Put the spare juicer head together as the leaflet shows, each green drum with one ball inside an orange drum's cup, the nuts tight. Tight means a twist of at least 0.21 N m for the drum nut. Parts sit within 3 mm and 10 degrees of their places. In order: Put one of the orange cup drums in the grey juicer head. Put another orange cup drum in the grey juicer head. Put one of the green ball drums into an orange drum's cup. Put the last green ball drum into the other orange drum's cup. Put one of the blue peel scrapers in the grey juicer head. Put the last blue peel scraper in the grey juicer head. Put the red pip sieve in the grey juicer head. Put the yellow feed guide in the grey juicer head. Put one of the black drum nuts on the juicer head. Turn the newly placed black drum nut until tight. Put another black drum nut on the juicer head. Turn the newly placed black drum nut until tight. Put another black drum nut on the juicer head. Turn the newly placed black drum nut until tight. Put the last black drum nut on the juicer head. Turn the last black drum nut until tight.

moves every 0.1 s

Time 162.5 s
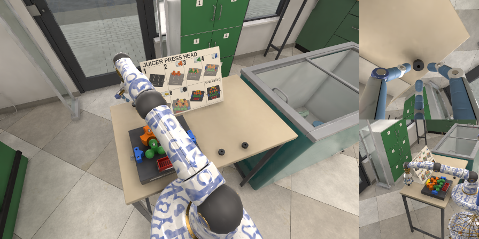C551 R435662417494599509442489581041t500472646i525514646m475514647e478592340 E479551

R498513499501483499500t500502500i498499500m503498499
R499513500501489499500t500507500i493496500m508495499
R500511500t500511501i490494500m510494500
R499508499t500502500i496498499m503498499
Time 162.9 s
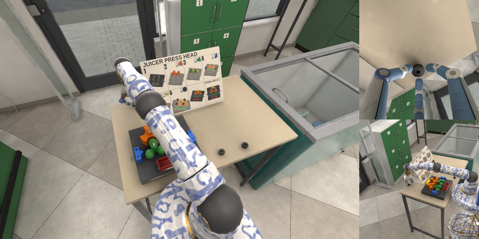C551 R434667416494599509430489570029t500478646i520511647m481511646e477593340 E479551

R500505500t500509496i488493494m512493494
Rt500515491i480489488m521488487
Rt500521489i476486485m525485484
R500500500t500519490i477487486m524486485
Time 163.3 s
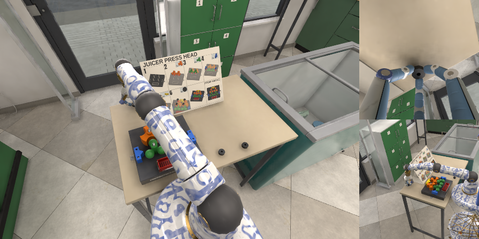C551 R434669416494599509430489570023t500480645i516509645m484510645e477594340 E479551

Rt500519491
Rm522486486
hold
Rm522485486
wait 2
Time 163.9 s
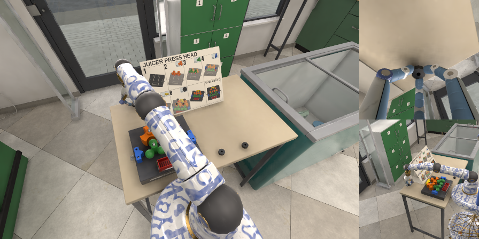C551 R434669416494599509430489570022t500480645i516509645m484510645e477594340 E479551

R501491499500499500500
R502481497500497500500
R504471491500491499500
R508468485500483498500
